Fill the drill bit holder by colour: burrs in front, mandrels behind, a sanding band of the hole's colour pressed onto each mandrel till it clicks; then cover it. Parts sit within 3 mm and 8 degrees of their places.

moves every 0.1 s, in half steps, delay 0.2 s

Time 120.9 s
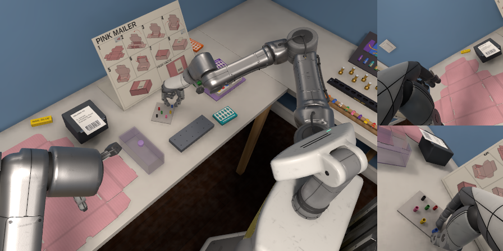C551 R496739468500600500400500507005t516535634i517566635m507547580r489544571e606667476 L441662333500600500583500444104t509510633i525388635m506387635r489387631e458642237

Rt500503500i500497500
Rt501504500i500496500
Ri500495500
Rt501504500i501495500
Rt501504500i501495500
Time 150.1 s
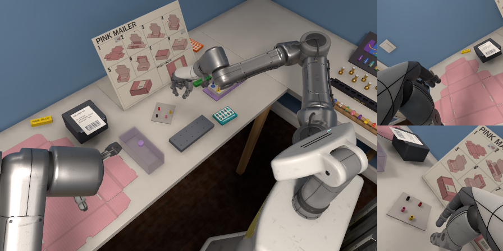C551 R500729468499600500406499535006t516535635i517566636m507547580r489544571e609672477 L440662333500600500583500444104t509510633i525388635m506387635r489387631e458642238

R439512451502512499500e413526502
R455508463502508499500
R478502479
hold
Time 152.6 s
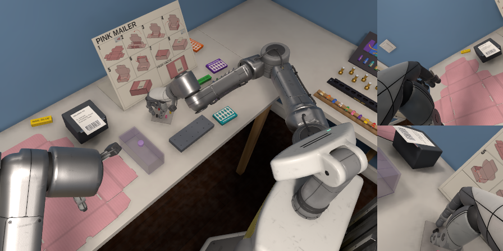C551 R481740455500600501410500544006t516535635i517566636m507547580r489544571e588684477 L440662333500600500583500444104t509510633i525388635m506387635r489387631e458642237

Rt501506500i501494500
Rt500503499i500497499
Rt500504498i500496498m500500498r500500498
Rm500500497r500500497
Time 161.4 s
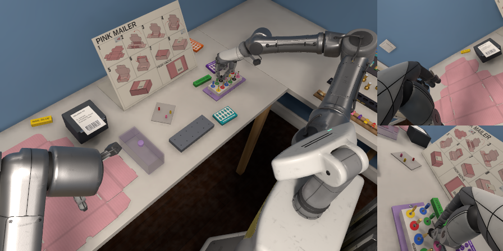C551 R548732506494600501401494509000t517541634i517562636m507549568r489547561e646654461 L440662333500600500583500444104t509510633i525388635m506387635r489387631e458642238

Rt500498499i500502499
Rt500497499i500503499
hold
Rt500498500i500501500m500500502r500499502
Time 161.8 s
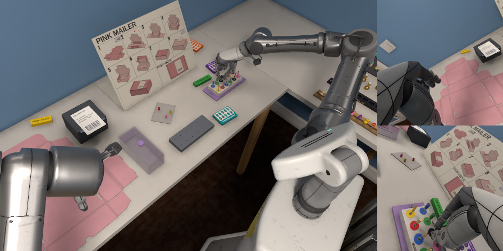C551 R548732506494600501401494509000t517539634i517563635m507549568r489547561e646654461 L441661333500600500583500444104t509510633i525388635m506387635r489387631e458642237

Rt500499501m500498504r500498505
R501494497t500499501i500500501m500498508r500499506
R501476497m500499505r500499506
R498456496t500498500i500501500r500499505
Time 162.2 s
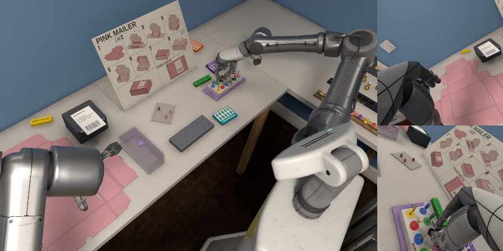C551 R548732506494600501401494509003t516537634i517565635m507548571r489545564e646654461 L441661333500600500583500444104t509510633i525388635m506387635r489387631e458642237

R485440485m500500502r500498504
R468440468t500499500
R447466449499500498500i499501500m500500502
R429498435499498498500m500500502r500500501
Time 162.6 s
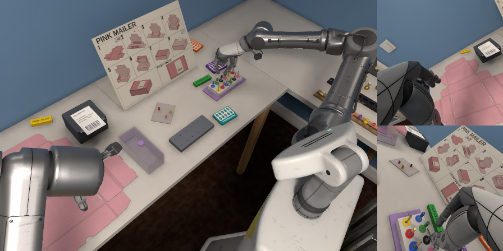C551 R546723504494600501401494509005t516535634i517565635m507547576r489544570e647652460 L441661333500600500583500444104t509510633i525388635m506387635r489387631e458642237

R422516428501498497500m500500502
R422518428501500497500m500500502
R421518426499500498500m499500502e447540534
R421518426499498498500
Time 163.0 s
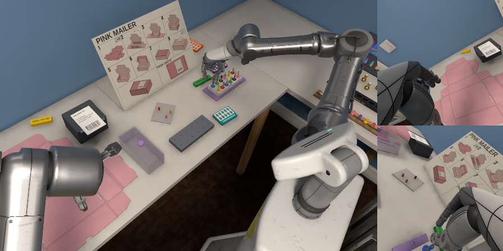C551 R532723491496600501400496508005t516535634i517566635m507547578r489543571e643656464 L440662333500600500583500444104t509510633i525388635m506387635r489387631e458642238

R421516426
R422516428499500498500
R422518428499500498500
R422518428
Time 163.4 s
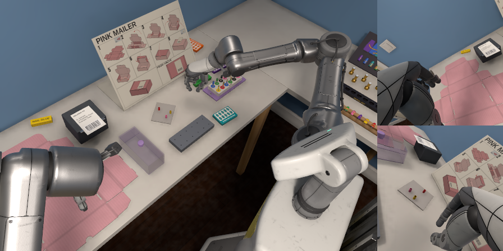C551 R513727475498600500400498508005t516535634i517566635m506547580r489543571e628667472 L440661333500600500583500444104t509510633i525388635m506387635r489387631e458642238

R426516428500498500500
R431516434
R443512447501500497500e426532511
R458508460e440520507
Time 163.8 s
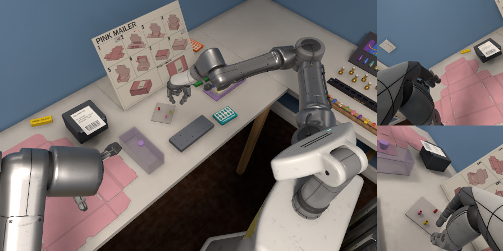C551 R498731461499600500400499507005t516535634i517566635m506547580r489543571e611678477 L440662333500600500583500444104t509510633i525388635m506387635r489387631e458642238

R479502477500500500500
R494502492
hold
hold
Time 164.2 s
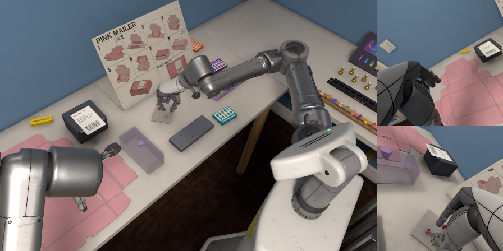C551 R492732456500600500400500507005t516535634i517566635m506547580r489543571e603680478 L440662333500600500583500444104t509510633i525388635m506387635r489387631e458642237

hold
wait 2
R503498501
hold
hold
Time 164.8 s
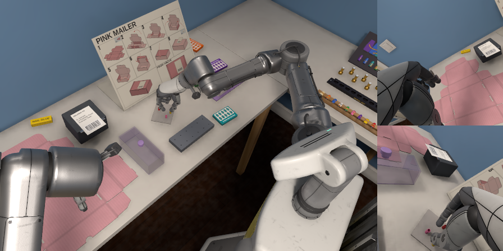C551 R492732456500600500400500507005t516535634i517566635m506547580r489543571e603680478 L440662333500600500583500444104t509510633i525388635m506387635r489387631e458642237

hold
R497514493
R492528486
R494532487
R498522495
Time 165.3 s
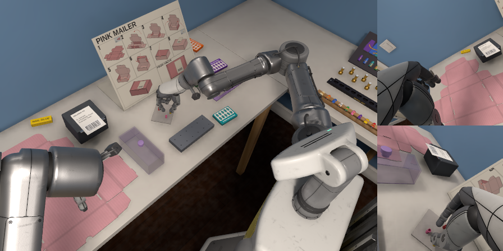C551 R491735455500600500400500507005t516535634i517566635m506547580r489543571e602683478 L441662333500600500583500444104t509510633i525388635m506387635r489387631e458642237

R501516497
R502510499
hold
R502500499
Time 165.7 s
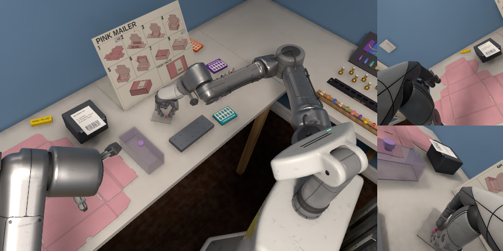C551 R490739454500600500400500507005t516535634i517566635m506547580r489543571e601685477 L440662333500600500583500444104t509510633i525388635m506387635r489387631e458642237

Rt500501500i500499500
Rt501504500i501496500
hold
Ri500496500
Rt500503500i500496500
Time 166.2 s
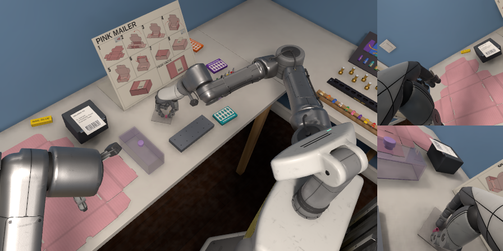C551 R491740454500600500400500507001t517538634i517563635m506547580r489543571e601685477 L440662333500600500583500444104t509510633i525388635m506387635r489387631e458642237

Rt500503500i500496500
Rt500499500i500499500
Rt500501499i500498499m500500499r500500499
Rt500502499m501500498r500500497
